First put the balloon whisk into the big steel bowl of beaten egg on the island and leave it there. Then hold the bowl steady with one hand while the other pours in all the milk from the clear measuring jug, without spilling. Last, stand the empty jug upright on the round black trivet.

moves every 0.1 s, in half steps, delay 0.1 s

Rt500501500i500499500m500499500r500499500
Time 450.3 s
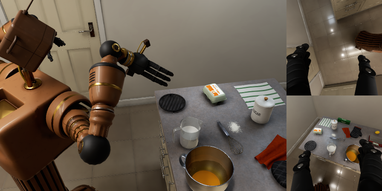C539 R512653470572562532547491412126t500425645i523574647m500574647r477574647e459662380 L354709619535593508477517404126t500576645i523426647m500426647r477426647e259685585

R504500503502500502500t500509500i500491500m500491500r500491500
R509500505507502507500t500512500i500488500m500488500r500488500
R520502515514502512500t500511500i500489500m500489500r500489500
R533504525521504519500t500508499i500490499m500490499r500490499
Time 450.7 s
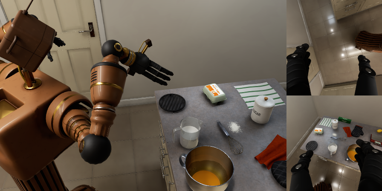C539 R514653472569564535546498411109t500435646i523562647m500562647r477562647e461663381 L354709619535593508477517404126t500576645i523426647m500426647r477426647e259685585

R544510531526506528500t500507499i500489499m500489499r500489499
R549514535530508533500t500506500i500489500m500489500r500489500
R553518536532508533500t500507500i500488500m500488500r500488500
R555520536532510533500t500507500i500487500m500487500r500487500
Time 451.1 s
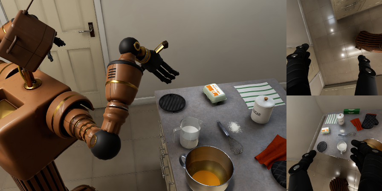C539 R524656480555570546538528412090t500442645i523549647m500549647r477550647e470664386 L354709619535593508477517404126t500576645i523426647m500426647r477426647e259685585

R556522534531512535500t500508500i500488500m500488500r500488500
R556526534529512535500t500509500i500488500m500488500r500488500
R556530534529512535500t500510499i500488500m500488500r500488500
R556532534529512535500t500510500i500488500m500488500r500488500
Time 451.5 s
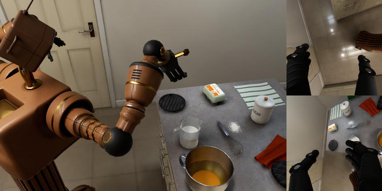C539 R537662488540571558518556419066t500451645i523535647m500535647r477535647e478667392 L354709619535593508477517404126t500576645i523426647m500426647r477426647e259685585

R556534532531514535500t500511500i500495500m500495500r500495500
R556538532531514535500t500510500i500496500m500496500r500496500
R556540532530514533500t500512500i500498500m500498500r500498500
R554542532530514533500t500512500
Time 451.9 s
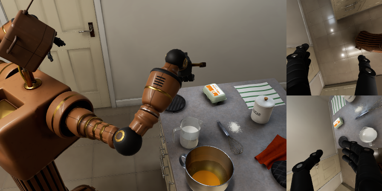C539 R549671496528565571492575434048t500462645i523528647m500528647r477528647e485673396 L354709619535593508477517404126t500576645i523426647m500426647r477426647e259685585

R552544534532514533500t500504499i500497499m500497499r500497499
R552544534534516531500t500512497i500492498m500492498r500492498
R550546532534516531500t500503499i500499500m500499500r500499500
R548546531534516529500t500510498i500497500m500497500r500497500
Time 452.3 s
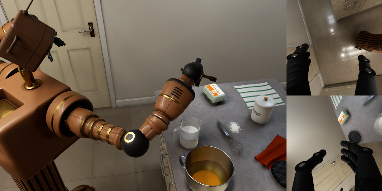C539 R561681504521552583465583457033t500472644i523523645m500523645r477523645e491682400 L354709619535593508477517404126t500576645i523426647m500426647r477426647e259685585

R546544529534516527500t500499501i500504501m500504501r500504501
R544544529536516528500e519576519
R544542529537518526500e516568516
R543540526537520524500e507532509
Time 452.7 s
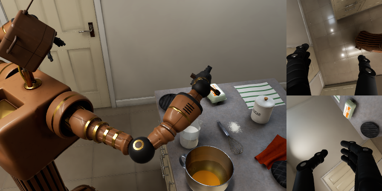C539 R571691511524532592443581486036t500472644i523526646m500526646r477526646e495697404 L354709619535593508477517404126t500576645i523426647m500426647r477426647e259685585

R535536521533520521500e500504498 Le500502500
R528530514530518518500e498492498
R525528510530516516500e500518502
R527530510532520519500e501554506
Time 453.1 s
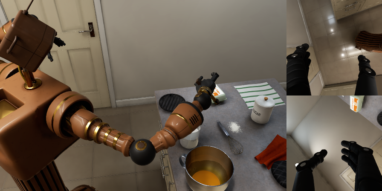C539 R578698514533513594431571514037t500472645i523527646m500527646r477527646e495700404 L354709619535593508477517404126t500576645i523426647m500426647r477426647e259685585

R531534511533522521500 Le500498498
R529534508535524521500
R525534506535526521500
R522532503533526521500
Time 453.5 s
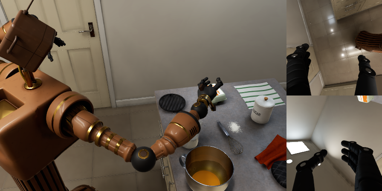C539 R585706516549496587426551544038t500472645i523527646m500527646r477527646e494715406 L354709619535593508477517404126t500576645i523426647m500426647r477426647e259685585

R518530503533528523500
R516532500533528525500
R516532498531528525500
R515532496531528525500
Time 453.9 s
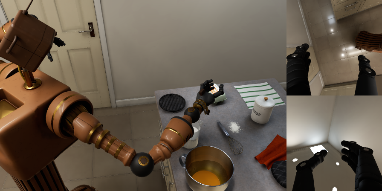C539 R589712516568487572431524569038t500471645i523527646m500527646r477527646e492729411 L354709619535593508477517404126t500576645i523426647m500426647r477426647e259685585

R511534495530526527500
R508532497528526528500
R507532497526526530500
R507532497528526532500
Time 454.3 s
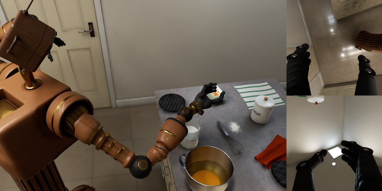C539 R592720514583490554445493583038t500471645i523527646m500527646r477527646e490741418 L354709619535593508477517404126t500576645i523426647m500426647r477426647e259685585

R508532497528524532500
R508534499525524534500
R508534499525524534500
R508532501525522534500 L500500500e497488495
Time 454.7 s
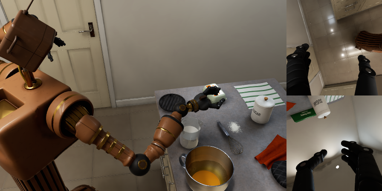C539 R594728514593503537467463587038t500471645i523527646m500527646r477527646e488750428 L354709618535593508477517404126t500576645i523426647m500426647r477426647e260688586

R510532501525522534500
R512532502525522536500
R512532504523522536500 L500498498
R514532504523522536500
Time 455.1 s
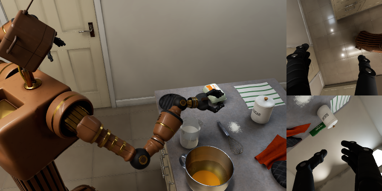C539 R597736514594523523494442581038t500471645i523527646m500527646r477527646e489753441 L354709618535593508477517404126t500576645i523426647m500426647r477426647e259685585

R514532504523522536500
R514532502523524536500
R514532500521524535500
R514530500521524535500
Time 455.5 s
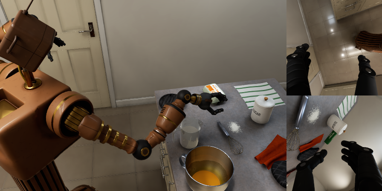C539 R600744514588546513526431568038t500471645i523527646m500527646r477527646e491752453 L354709619535593508477517404126t500576645i523426647m500426647r477426647e259684584

R512530500521526535500
R508530499521526537500
R507528497519526537500
R503526496519526535500
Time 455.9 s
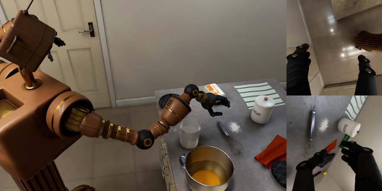C539 R602752514574567505557434548038t500471645i523527646m500527646r477527646e495745464 L354709619535593508477517404126t500576645i523426647m500426647r477426647e259684584

R498524498517528535500
R494520499515526533500
R492516501512520528500
R492510501509514520500
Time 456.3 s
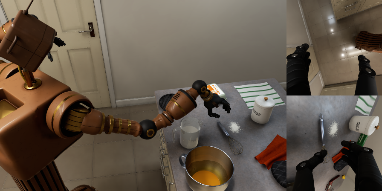C539 R601757514556583502579446528038t500471645i523527646m500527646r477527646e498737471 L354709619535593508477517404126t500576645i523426647m500426647r477426647e259684584

R494504501506510513500
R496502499
hold
hold
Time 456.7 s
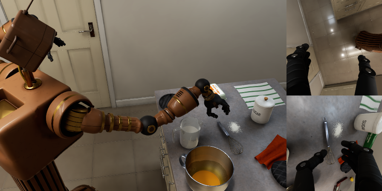C539 R600758514551586502583450523038t500471645i523527646m500527646r477527646e499735473 L354709619535593508477517404126t500576645i523426647m500426647r477426647e259684584

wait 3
R500498498
hold
R500500498
hold
hold
R500506498
R503514496
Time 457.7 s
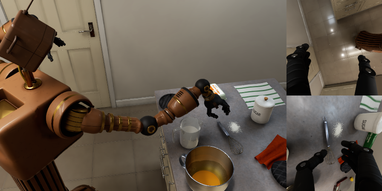C539 R600758514551586502583450523038t500471645i523527646m500527646r477527646e499735472 L354709619535593508477517404126t500576645i523426647m500426647r477426647e259684584

R505526495
R507540493
R510554489
R510562487
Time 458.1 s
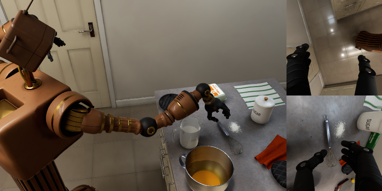C539 R602767512551586502584450523038t500471645i523527646m500527646r477527646e498737471 L354709619535593508477517404126t500576645i523426647m500426647r477426647e259684584

R512562488
R515558492
R515552494500500498500
R515544496
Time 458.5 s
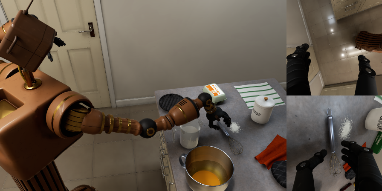C539 R605781510551586502583450523038t500471645i523527646m500527646r477527646e498738472 L354709618535593508477517404126t500576645i523426647m500426647r477426647e259684584

R516532498
R514520500
R508514499
R504508499
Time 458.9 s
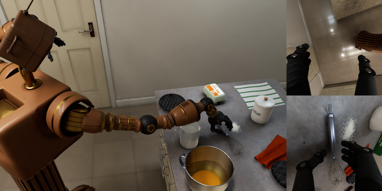C539 R608787510551586502583450523038t500471645i523527646m500527646r477527646e499734475 L354709619535593508477517404126t500576645i523426647m500426647r477426647e259684584

R502502500
hold
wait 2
R500502500
R500506500
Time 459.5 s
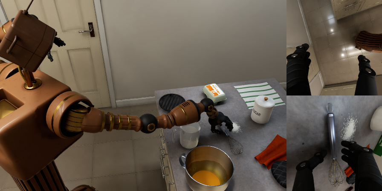C539 R608787510552586502583449523038t500471645i523527646m500527646r477527646e499734475 L354709619535593508477517404126t500576645i523426647m500426647r477426647e259684584

R502508500
R502508498
R502508498
R502508500
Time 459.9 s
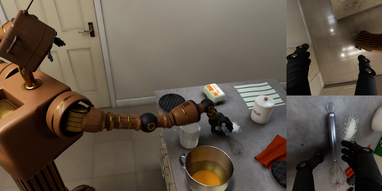C539 R608789510552586502583449523038t500471645i523527646m500527646r477527646e499732476 L354709619535593508477517404126t500576645i523426647m500426647r477426647e259684584

R502508500
R500500500
hold
hold
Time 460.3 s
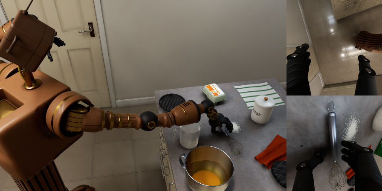C539 R608790510552586502583449523037t500472645i523527646m500527646r477527646e499732477 L354709619535593508477517404126t500576645i523426647m500426647r477426647e259684584

R500498498
hold
hold
hold
R502502500
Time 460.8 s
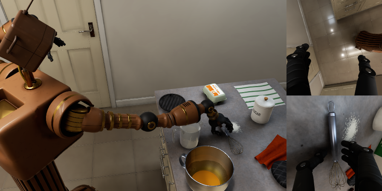C539 R609790510552586502583449523037t500472645i523527646m500527646r477527646e499732477 L354709618535593508477517404126t500576645i523426647m500426647r477426647e259684584

R502506500
R502510500
R500500500
Rt500498501
